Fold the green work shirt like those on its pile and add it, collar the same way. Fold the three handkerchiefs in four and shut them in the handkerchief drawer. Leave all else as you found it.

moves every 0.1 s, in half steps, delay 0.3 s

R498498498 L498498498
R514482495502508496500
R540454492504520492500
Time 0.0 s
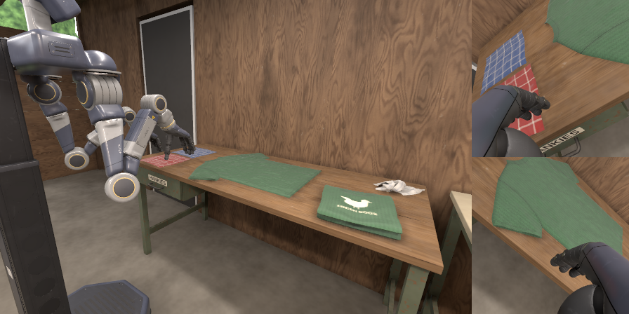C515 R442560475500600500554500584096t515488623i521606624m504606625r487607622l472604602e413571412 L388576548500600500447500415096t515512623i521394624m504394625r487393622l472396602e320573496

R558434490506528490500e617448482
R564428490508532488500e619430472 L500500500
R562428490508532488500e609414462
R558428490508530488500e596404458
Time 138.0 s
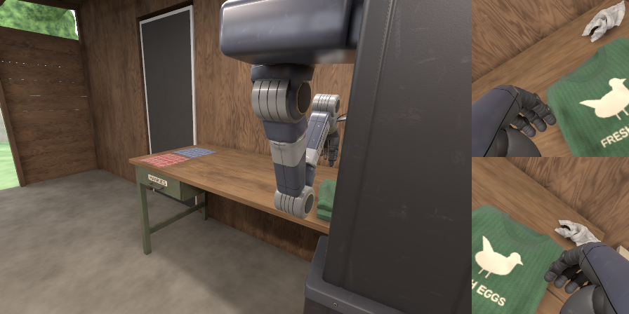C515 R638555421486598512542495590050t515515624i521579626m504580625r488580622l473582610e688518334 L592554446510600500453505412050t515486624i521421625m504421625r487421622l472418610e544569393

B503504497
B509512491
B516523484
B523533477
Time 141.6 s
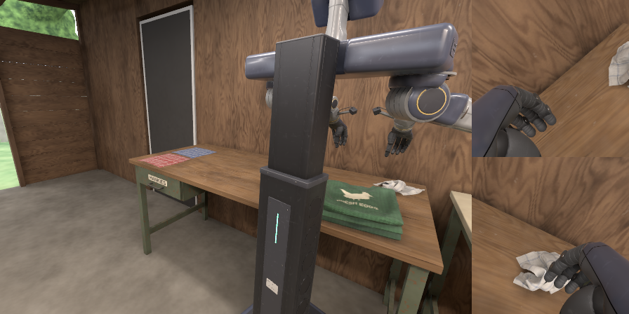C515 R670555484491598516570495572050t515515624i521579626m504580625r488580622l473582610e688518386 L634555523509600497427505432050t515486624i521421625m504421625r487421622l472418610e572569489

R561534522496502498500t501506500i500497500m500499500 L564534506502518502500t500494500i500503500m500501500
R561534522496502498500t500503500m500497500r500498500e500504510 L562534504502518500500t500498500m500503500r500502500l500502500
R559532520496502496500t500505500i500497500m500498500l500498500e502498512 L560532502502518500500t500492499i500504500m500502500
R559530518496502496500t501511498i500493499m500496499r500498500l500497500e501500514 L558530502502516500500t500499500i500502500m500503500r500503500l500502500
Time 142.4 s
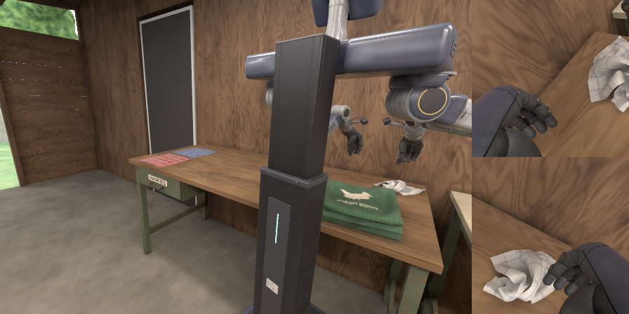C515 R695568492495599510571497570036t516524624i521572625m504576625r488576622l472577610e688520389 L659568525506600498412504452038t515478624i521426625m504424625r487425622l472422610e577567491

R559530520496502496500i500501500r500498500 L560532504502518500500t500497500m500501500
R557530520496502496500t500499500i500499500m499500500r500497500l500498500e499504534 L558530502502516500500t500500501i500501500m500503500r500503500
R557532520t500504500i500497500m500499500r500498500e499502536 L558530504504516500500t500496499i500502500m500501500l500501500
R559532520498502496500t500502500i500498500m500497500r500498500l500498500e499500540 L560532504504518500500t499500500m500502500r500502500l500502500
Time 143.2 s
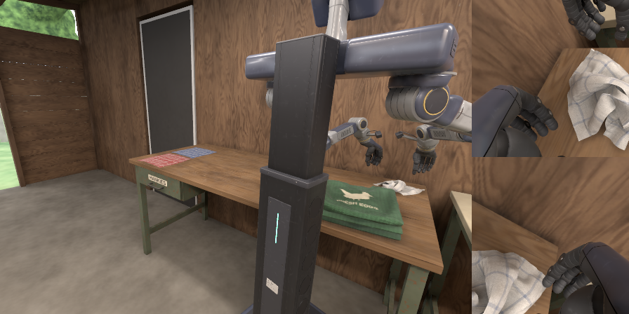C515 R721582501499600504573498568031t515525624i521570625m504571625r488571622l472573610e688521403 L685582526503600499403502476031t515475624i521429625m504429625r487429622l472427610e590558496

R532516511t500498500i500501500 L532516501502510500500t500502500
R508502502i500501500
hold
R496496498
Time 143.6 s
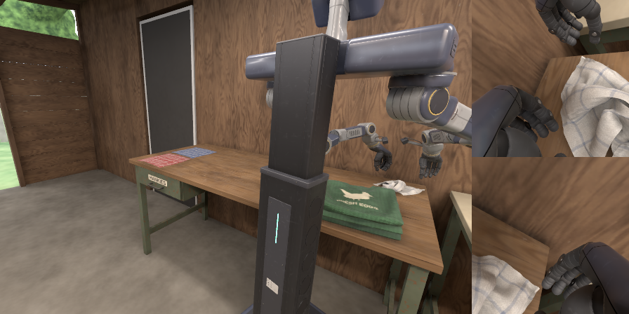C515 R732588504501600501574499567030t515525624i521569625m504570625r488570622l472572610e686523412 L696588527501600500401501487029t515474624i521431625m504430625r487430622l472428610e597550499

R498500500 L498500500
R500512504500508500500 L502512502
R500524506500516500500 L504524502
R500528506500518500500 L504528502
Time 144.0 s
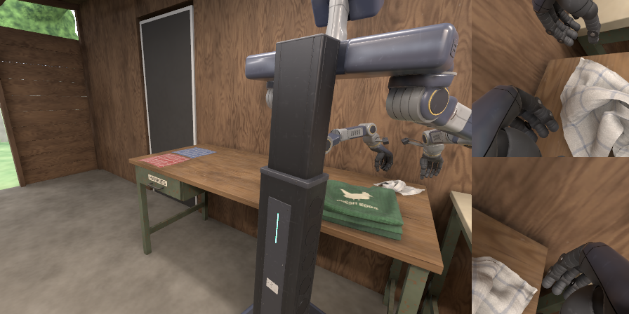C515 R732588504501600501574498567030t515525624i521569625m504570625r488570622l472572610e686523412 L696588527502600500401502487030t515475624i521431625m504430625r487430622l472428610e597550499

R502526504500518498500 L504526500
R502526504500518498500 L504526500
R500526506500518500500 L502526502
R500526506500518500500 L502526502
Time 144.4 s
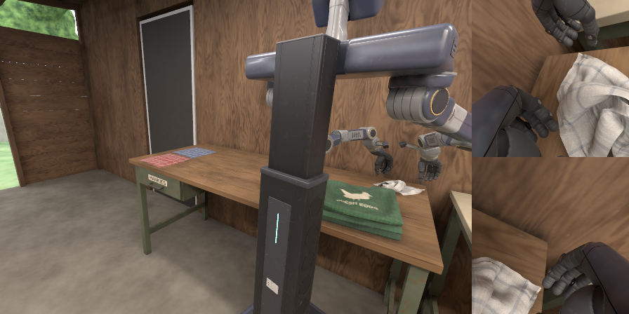C515 R734595506502600501583498556030t515525624i521569625m504570625r488570622l472572610e683525417 L698595527502600500401502487030t515475624i521431625m504430625r487430622l472428610e598549499

R500528506500518500500 L504528502
R502528506500518500500 L504528500
R500526504500516498500 L502526500
R498528502500510498500 L500528500
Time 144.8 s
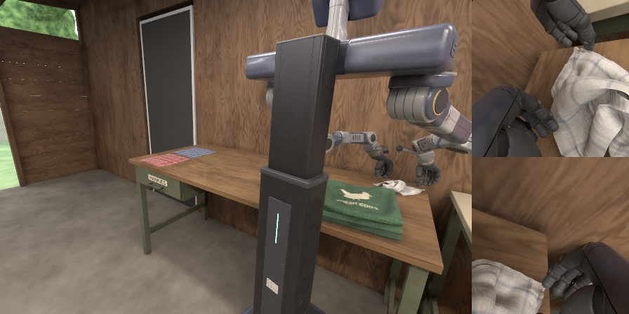C515 R734601507501600501589499546030t515525624i521569625m504570625r488570622l472572610e680528424 L699601528502600500401502487030t515475624i521431625m504430625r487430622l472428610e600547499

R498528500 L498530500
R498518498 L496518498
L496504498
Rt500502500i500499500r500495500l500495500
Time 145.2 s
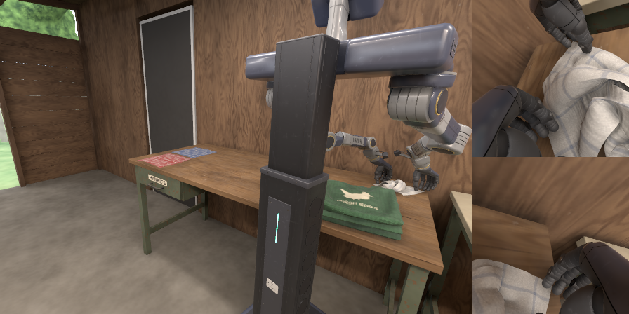C515 R735607508502600501592498538030t515525624i521569625m504570625r488570622l472572610e676530430 L700607528502600500401502487030t515475624i521431625m504430625r487430622l472428610e601545499

Rt500507499i500497500m500498500
Rt501514497i499493499m500496499 Lt500499500i500501500m500502500r500502500l500502500
R496502498t502523493i499489497m500493498l500498499 L498502500t501495499i500502500m500501500r500505500l500506500
R494502498t503524491i499486496m500492498r500498500l500497500 L500502500t501486497i500506499m500503499
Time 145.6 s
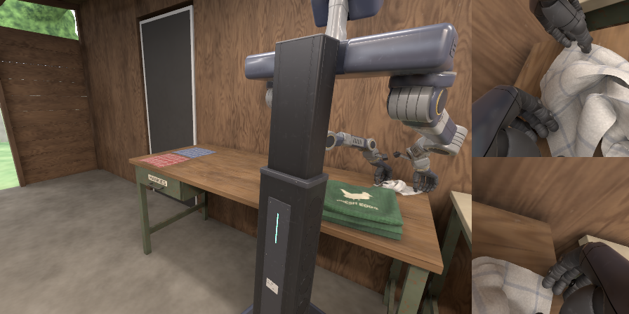C515 R735608508502600501592498538028t515526624i521568625m504569625r488566622l472568610e675530431 L700608528502600500401502487030t515475624i521431625m504430625r487430622l472428610e601545499

R492500496t502515494i500490497r500497500l500497500 L500502498t503474492i500513497m500506498
R492498496t500502500i500496499m500497500r500496500l500496500e502494500 L500502498t504465484i499519493m500510496r500502500l501502500
R492498496t498481508i501506503m500503503r500501500l500501500 L500500498t504471485i499518493m500510497r500503500l501503500
R492498498t498488506i500504502m500503502r500497500l500497500 L500498498t503481490i500514495m500507498r500504500l500504500
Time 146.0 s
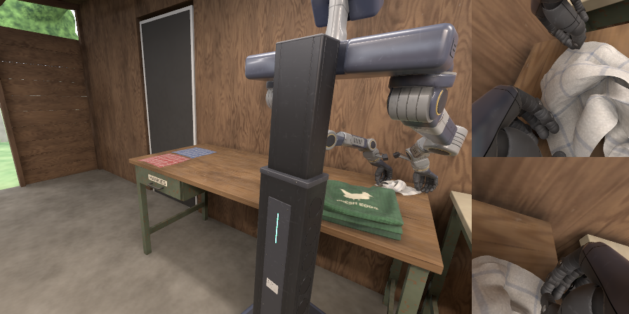C515 R734608508502600501592498538000t517548617i520558623m504561623r488563622l472565609e675531430 L701608528502600500401502487011t516462621i521437624m504434624r487435622l472433610e602544499

R492500496t499488505i500504502m500501502r500501500l500501500 L500498500t503483491r500504500
R492502496t499496502i500500501m500498501r500498500l501499500 L502498500t502482491i500516495m501507499r500504500l500503500
R492502496t500503500i500499500m500499500r500497500l501497500 Lt502483491r500503500l500503500
R492502496t501512496i500494498m500497499r500495500l500495500 L500500498t502481490i498517494m500508498r500503500l500503500
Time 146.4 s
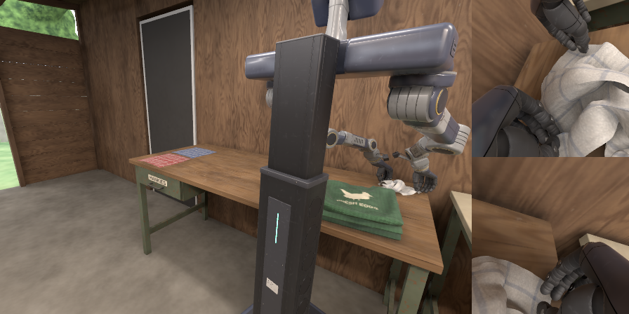C515 R733608507502600501592498538009t515538623i521561625m504562625r488561622l472563609e676530429 L702608529502600500401502487000t517452618i521440624m504440623r487439622l472437610e603542500

R492502496t502520492i500489496m500495498r500496500 L500500498m500508497r500503500l500503500
R494502496 L500500500t502482491l500503500
Rt501510496r500499500l500499500 L498500500t502484493i500515495m501506498r500502500
Rt500487505i500502502m500502502r500502500l500502500 Lt501487494i500514495
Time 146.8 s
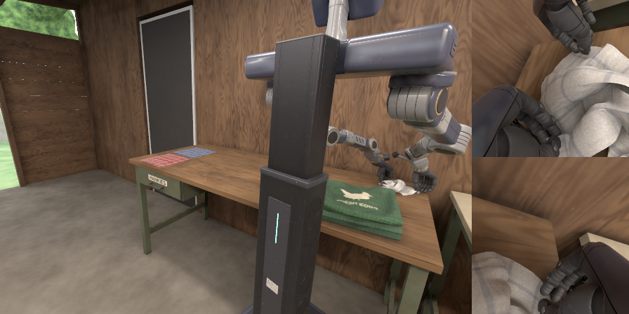C515 R732608507502600501592498538000t516547621i521557624m504558624r488557622l472559609e677530428 L703608529502600500401502487000t517453619i520441625m504442624r487443622l472441610e605540500

Rt500493503i500502501m500502501r500499500l500499500 Lt501489496i500513496m500505499l500501500
Rt500491503i500501501m500500501r500500499l501500500 Lt501487495i500514495m500506498r500501500
R496502498t500499500m500501500r500496500l500496500 L496502498t501485493i500515494l500501500
Rt501504499i500498500m500499500l500497500 Lt501486493i499515494m501507497r500502500l500502500
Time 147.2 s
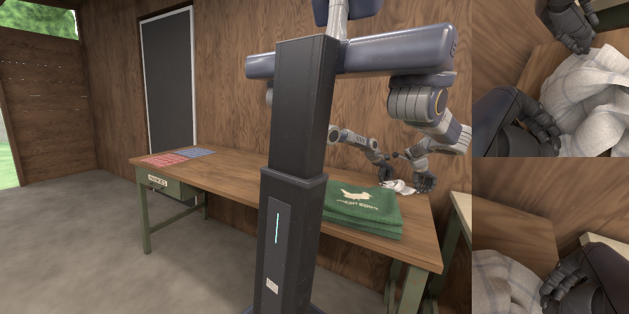C515 R732608507502600501592498538000t515542623i521557625m504557624r488557622l472559609e677530427 L703608529502600500401502487000t517453620i521440625m504442625r487445622l472443610e605539500

Rt501510496i500495498m500498499r500498500 L496502498t500488495i498514495
Rt502515494i499493497m500496499 Lt501484492i498516494
Rt503525487i499486494m500493497 Lt503472483i499524490m500511495
Rt506532480i499481491m501491496 Lt504471481i499525488
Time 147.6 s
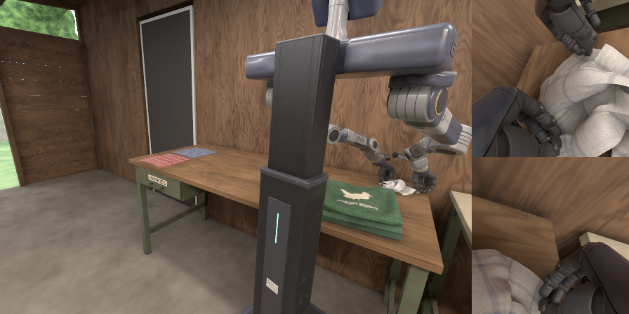C515 R732608507502600501592498538000t516546622i521556624m504556624r488554622l472556609e677530427 L704608529502600500401502487000t517453620i521440625m504443625r487447622l472445610e606538500

Rt500494504i500499501m500498502r500496500l500494500 Lt504470481m501511495
Rt501493505 Li500527488m501509496r500501500l500501500
Rt501495504i502497501m500497501r500495500l501495500
Rt500501501i501495500m500495500r500496500 Lt503472482m500505498r500502500l501501500
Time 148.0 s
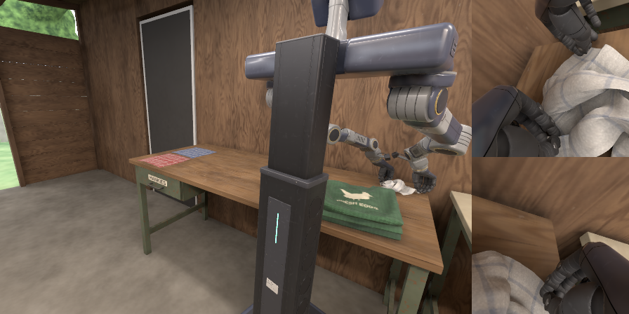C515 R732608507502600501592498538000t514547622i519557625m504553625r488552622l472552610e677530427 L704607529502600500401502487000t518450619i523440626m504450622r487447622l472445610e606538500

Rt500502500i500494500m500495500 Li497528487l501501500
R496504498i500493499 Lt504471481l500501500
Rt500505499i500493498m500498499 Li497529487m501505497r500501500l500502500
Rt502523491i499486494m501494496
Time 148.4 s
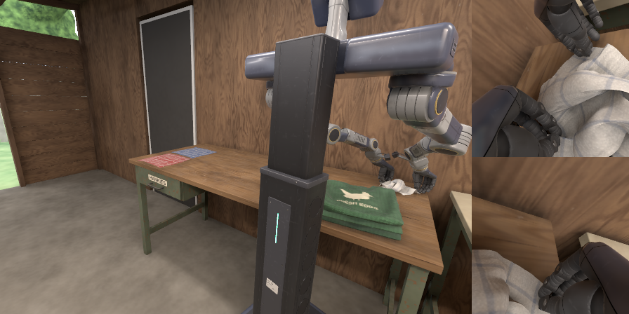C515 R732607507502600501592498538000t515544625i521554626m504550626r488547622l473549610e677530427 L704607529502600500401502487000t518450620i522440626m504451622r487449622l473447610e606538500

Rt505538480i498478490m501489494
Rt508546471i497474486m501487492 Lm500505497
Lt503471480
Rt508542473
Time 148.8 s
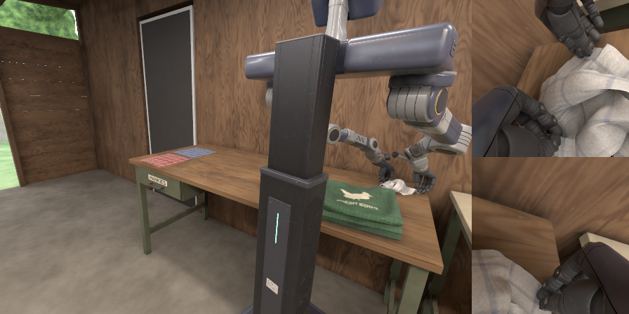C515 R732608507502600501592498538000t514548624i522553626m504549625r488547621l473549610e677530427 L704607529502600500401502487000t518450620i523440626m505451622r487450622l472448610e606538500

Rt508541473
hold
hold
R498498500500500500500 L496498498500500500500
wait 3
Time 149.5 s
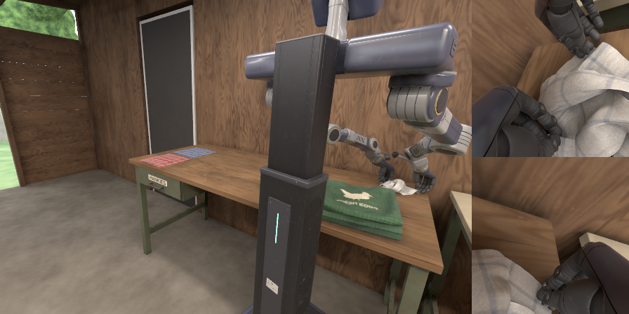C515 R732608507502600501592498538000t514551623i522552626m504549625r488547621l473549610e677530427 L704607529502600500401502487000t518450620i522440626m504452622r487450622l473449610e606538500

hold
R496486496500498500500 L492486500
R494472496500496500500 L488472500
R492464496500496500500 L486464499
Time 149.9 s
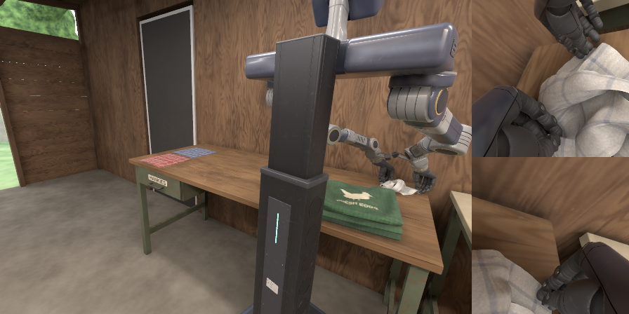C515 R732608507502600501592498538000t514551623i522552626m504549625r488547621l473549610e677530427 L704607529502600500401502487000t518450620i522440626m504452622r487450622l473449610e606538500

R490464496500496500500 L486464497
R492464496500494500500 L488464500
R494466496t501493501i499498499m500501500r500504500l500504500 L490466500
R492466498500496500500t500492500i500499500m499502500 L490468500
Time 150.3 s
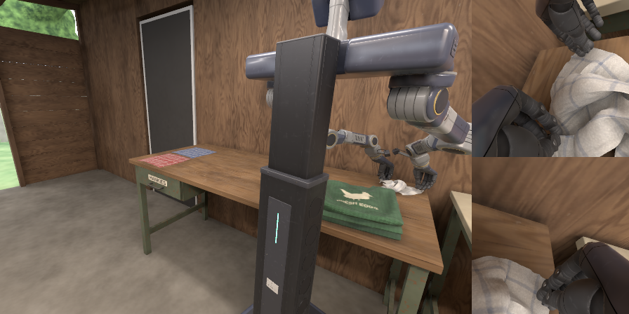C515 R731601506502600501591498541000t514551623i522552626m504549625r488547621l473549610e680527423 L702601529502600500401502487000t518450620i522440626m504452622r487450622l473449610e602544500

R492466498500494500500t500493500i500498500m499502501 L488466502
R492466498t500505497i500493498m499499500e508482492 L488466502
R492470496500496500500t500505497i500495498m499500500 L488470500
R494480498t500501499i500499500 L492480498
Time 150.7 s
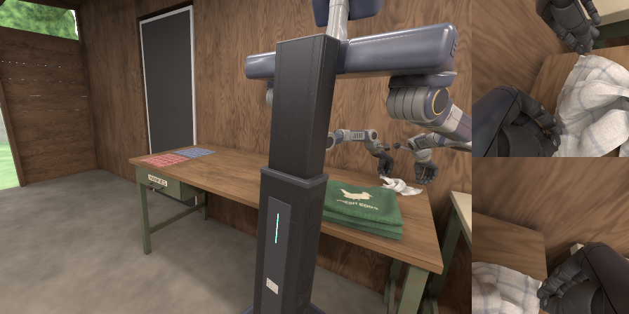C515 R730593506502600501589498545000t514544623i522552626m504550626r488551621l473553610e683525419 L700593529502600500401502487000t518450620i522440626m504452622r487450622l473449610e600546500

hold
Rt501502499
Ri500499500
L498498500
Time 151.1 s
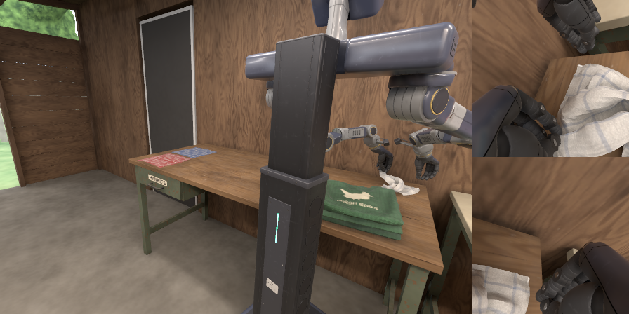C515 R729590506502600501589498546000t513543623i522550626m503550625r488551621l473553610e684523417 L699590529502600500401502487000t518450620i522440626m504452622r487450622l473449610e599547500

R498500500500498500500t501501499i500499500r500501500
R498504502500492500500t500497500i501503501m500503500r500503500l500503500
R496506504500488498500t500490501i500508501m500508501r500508500l500505500
R496506504500488498500t500489501i500508500m500510501r500509500l500505500
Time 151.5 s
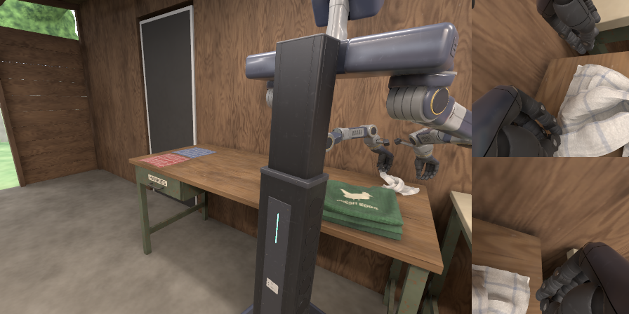C515 R730590506502600501588498547000t514544622i523551626m503550625r488551621l473553610e684523417 L699590529502600500401502487000t518450620i522440626m504452622r487450622l473449610e599547500

R496506504500488500500i500508500m501508500r500507500l500508500
R496506504500488500500t501494500i499508499m501506499r500505500
R496506504500486500500t501495501i499508500m501505500r500505500l500507500
R496506506500486500500i499505499m500504500r500505500l500506500
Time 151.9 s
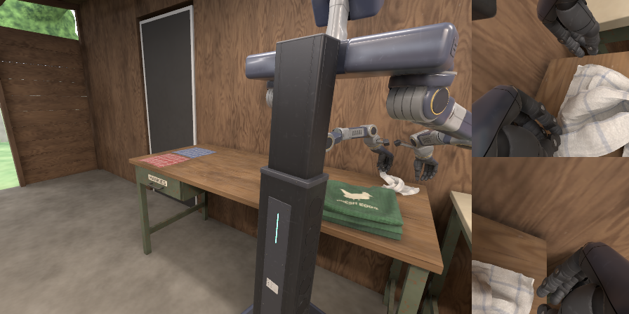C515 R729592507502600501584498555011t514533623i523558627m503560626r488560621l473560610e684524417 L699590529502600500401502487000t518450620i522440626m504452622r487450622l473449610e599547500

R496506504500488500500t500495500i499505499m500505500r500506500l500507500
R496506504500488500500t501497500i499503499m500504500
R496506504500488500500t501495500i500505500m500506500r500505500l500505500
R496506506500488500500
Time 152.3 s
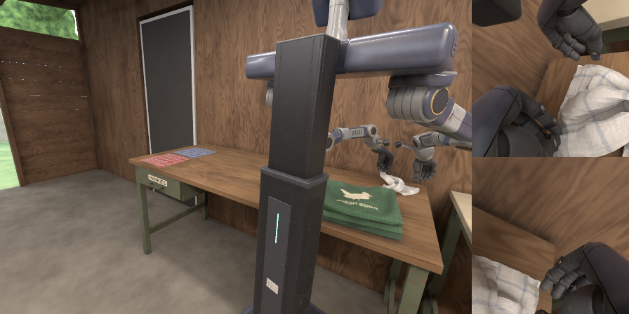C515 R729594508502600501578498563023t514528624i521566626m504565625r488566621l473568610e683525417 L699590529502600500401502487000t518450620i522440626m504452622r487450622l473449610e599547500

R496506504500488500500t500494500i500505500m500505500r500505500l500505500
R496506504502488500500
R496508504500488500500t500495500i500505500m500505500r500505500l500505500
R496506504500488498500
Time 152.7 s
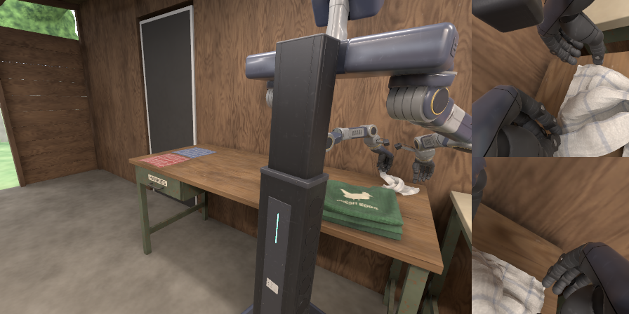C515 R729595509501600501571498570034t515523624i521571625m504572625r488572621l473574610e683526418 L699590529502600500401502487000t518450620i522440626m504452622r487450622l473449610e599547500

R496506504500488498500t500495500i500505500m500505500r500505500l500505500
R496506504500488500500
R496512504500490500500
R496522500
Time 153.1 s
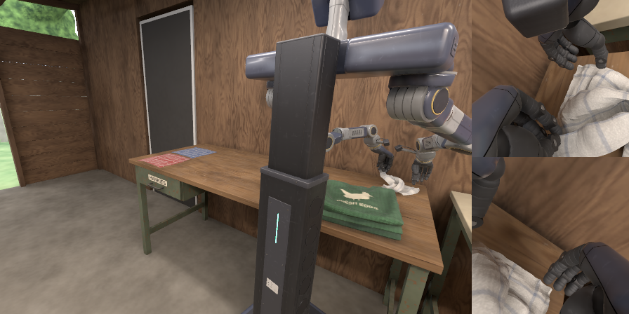C515 R729598510502600501564498577046t515516624i521578625m504578625r488578621l472580610e682528418 L699590529502600500401502487000t518450620i522440626m504452622r487450622l473449610e599547500

R496528498500498500500e491508516
R496528500
R498526500
R496528498
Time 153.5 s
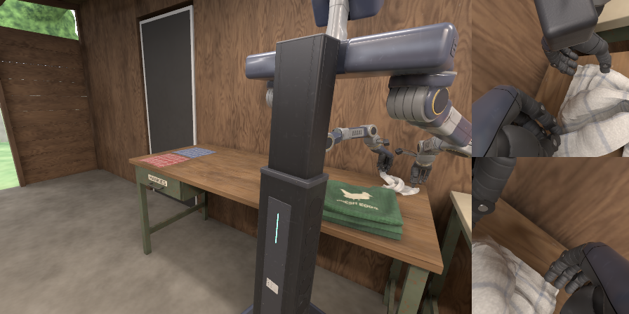C515 R729603511501600501561498579049t515515624i521579625m504579625r488579621l472581610e681530420 L699590529502600500401502487000t518450620i522440626m504452622r487450622l473449610e599547500

R496522498
R496508498
hold
Rt501500501
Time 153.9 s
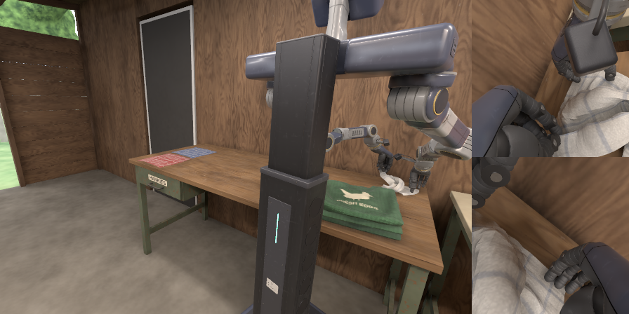C515 R729608511501600501561498579050t515514624i521579625m504579625r488579621l472581610e678532423 L699590529502600500401502487000t518450620i522440626m504452622r487450622l473449610e599547500

hold
Rt501504501i500498500m500499500r500494500l500494500
Rt501509499i500496499m500498499
Rt501514498i500493499m500496499
Rt501514498r500498500l500498499
R496506498t501514498i500494500m500495500r500497500l500498500
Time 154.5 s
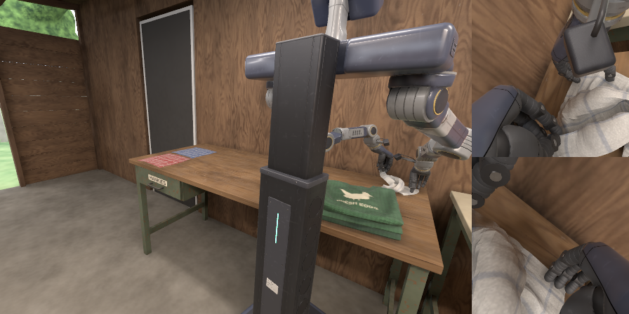C515 R728607511501600501561498579048t515515625i521578625m504579625r488576621l472578610e678532423 L699590529502600500401502487000t518450620i522440626m504452622r487450622l473449610e599547500

Rt501507499r500496500l500497500
R494504496t500501500r500496500l500496500
Rt500498501m500497500r500495500l500495500
Rt500496501
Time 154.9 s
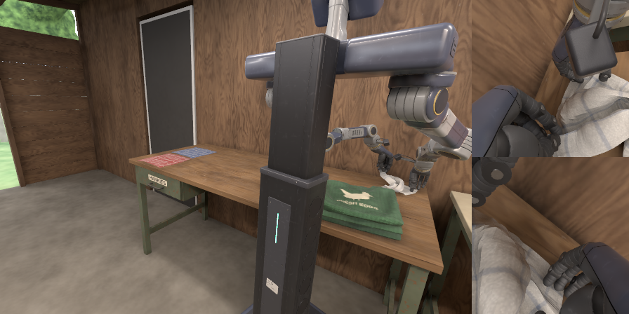C515 R729608511502600501561498579025t516532622i521570625m504573624r488571621l472574609e678532423 L699590529502600500401502487000t518450620i522440626m504452622r487450622l473449610e599547500

Rt500495502i500500501
Ri500501501m500500501r500500501
R494504494t499492502i500502501m500502501r500504500l500503500
Rt499490501i500504500m500503500r500507500l500506500
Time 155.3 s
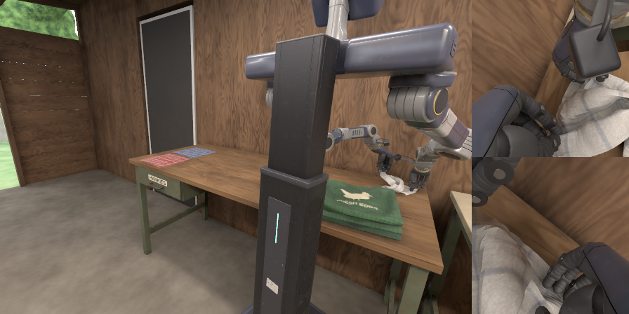C515 R728608511502600502561497579024t516531623i521569625m504570624r488566621l472569609e678532423 L699590529502600500401502487000t518450620i522440626m504452622r487450622l473449610e599547500

Rt500490501i500504500m500503500r500507500l500507500
Rt500490501i500504500r500504500
Rt500490501i500502500
Rt500492501i500499500m500499500r500499500l500499500
Rt500493502
